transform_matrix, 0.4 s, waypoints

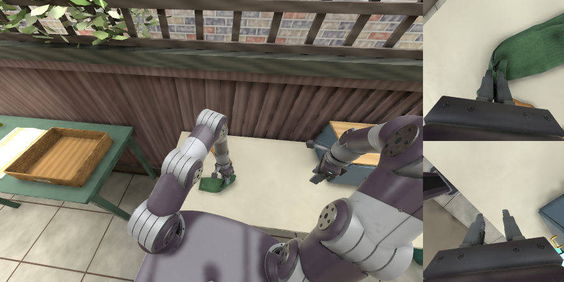R 399 -314 1102, 0 0 -100, 94 -34 0, 38. L 402 38 853, -21 -23 -95, 45 84 -30, 10. Base. Camera 16 19 1668, 61 17 -77, 27 -96 0
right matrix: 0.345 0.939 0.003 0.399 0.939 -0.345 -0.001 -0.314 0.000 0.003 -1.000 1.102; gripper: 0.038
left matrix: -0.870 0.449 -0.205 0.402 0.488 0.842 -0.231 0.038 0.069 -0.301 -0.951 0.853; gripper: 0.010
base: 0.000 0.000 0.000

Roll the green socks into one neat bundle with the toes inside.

right matrix: 0.345 0.939 0.002 0.399 0.939 -0.345 -0.001 -0.314 0.000 0.002 -1.000 1.102
left matrix: -0.955 0.247 -0.163 0.398 0.296 0.829 -0.474 0.065 0.018 -0.501 -0.865 0.856; gripper: 0.005
